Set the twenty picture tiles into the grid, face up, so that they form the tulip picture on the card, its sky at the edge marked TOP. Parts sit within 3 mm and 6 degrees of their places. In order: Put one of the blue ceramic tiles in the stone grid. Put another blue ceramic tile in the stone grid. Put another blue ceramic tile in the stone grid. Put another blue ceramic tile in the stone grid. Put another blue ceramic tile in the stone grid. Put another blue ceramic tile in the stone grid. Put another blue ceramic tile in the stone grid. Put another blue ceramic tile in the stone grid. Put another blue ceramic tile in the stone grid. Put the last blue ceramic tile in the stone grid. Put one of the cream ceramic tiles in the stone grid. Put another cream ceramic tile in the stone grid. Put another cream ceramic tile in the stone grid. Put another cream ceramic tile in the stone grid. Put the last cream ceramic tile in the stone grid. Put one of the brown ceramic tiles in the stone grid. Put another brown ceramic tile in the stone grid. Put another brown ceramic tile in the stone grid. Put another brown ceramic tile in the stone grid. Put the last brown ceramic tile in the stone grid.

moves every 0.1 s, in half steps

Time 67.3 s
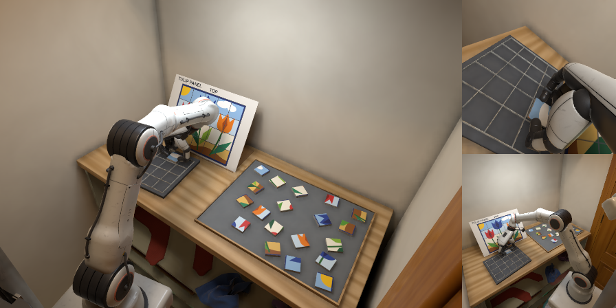C539 R449712499497600495411500545026t523534655i524596656m509564589r486560580l469560572e447617401

R498500499498500499500
hold
hold
Rt500505498i501496499r500501499
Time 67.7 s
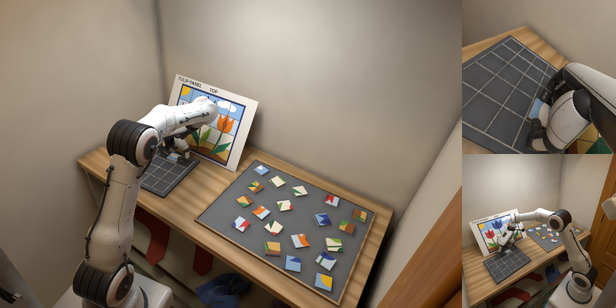C539 R448711499497600494411500545026t523534655i524596656m509564589r486560580l469560572e446617401

Rt500502500i500499500r500501500
Rt500499500i500501500r500499500
Rt500498500r500499500
Rt500498500i500502500
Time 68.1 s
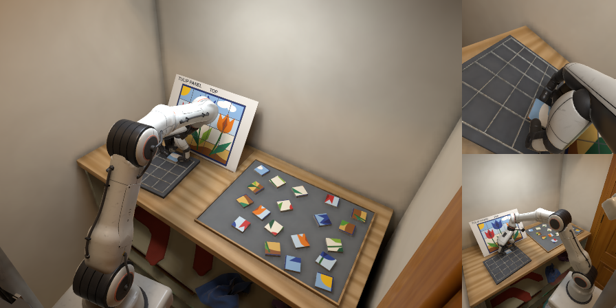C539 R448711499497600494411500545027t523533655i524597657m509564589r486560580l469560572e446617401

Rt499497501i499504500m500500501r500500501l500500501
Rt499497503i499505502m500499505r500499502l501498503
Rt500499502m500498510r500498506l500498503
Rm500498511r500499504l501497507
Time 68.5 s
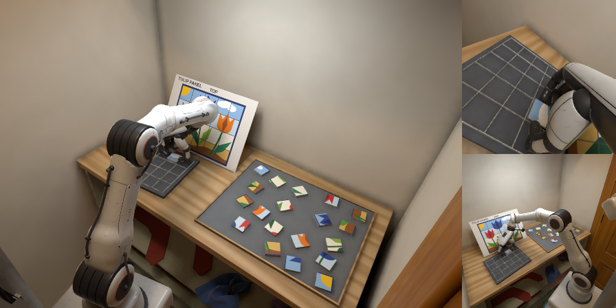C539 R448711499497600494411500545032t522529658i523602658m509563594r486558583l469558575e446617401

Rt500501499m500500508r500499509l500499505
Rm500500506
Rr500499506l501500502
Rl501500502
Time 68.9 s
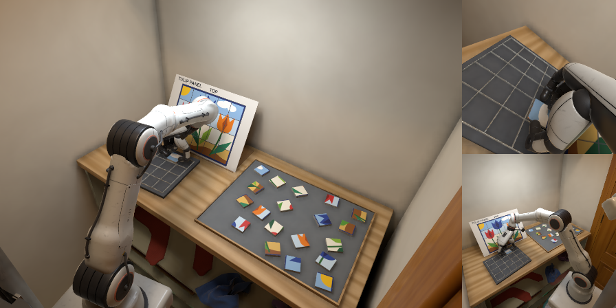C539 R448711499497600494411500545031t523530657i523602659m509562604r486557591l469557580e446617401

R501500498m500500501r499500502l500500502
R501492498l500500503
R503484497500502500500r500500501
R512476492500508500500
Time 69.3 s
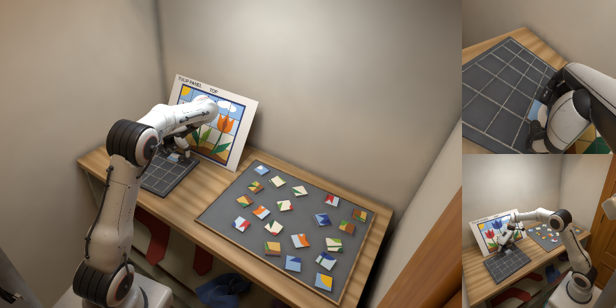C539 R449710499497600494411500546031t522530657i523602659m509562605r486557594l469556584e446616400

R526472485500514500500l501499501
R543476473500526503500
R559484460499536502500
R573492446499544502500
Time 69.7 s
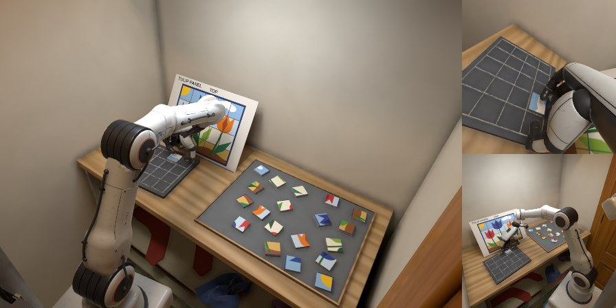C539 R456705495496600494419500559031t522530657i523602659m509562605r486557594l470555585e447612392

R579498439500550500500
R583502431500552500500
R581500430499554502500
R585502432497554500500
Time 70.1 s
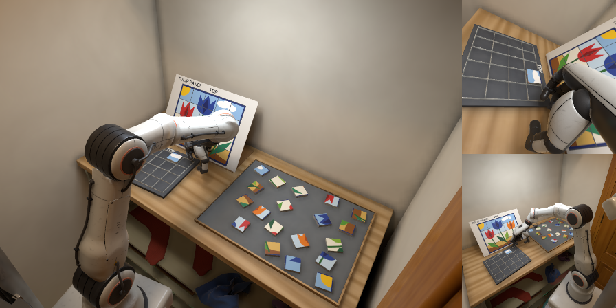C539 R475704480491600497452499588031t522530657i523602659m509562605r486557594l470555585e445606377

R585502435498552499500
R591502440498554499500
R593500450498554499500
R596500465498552499500
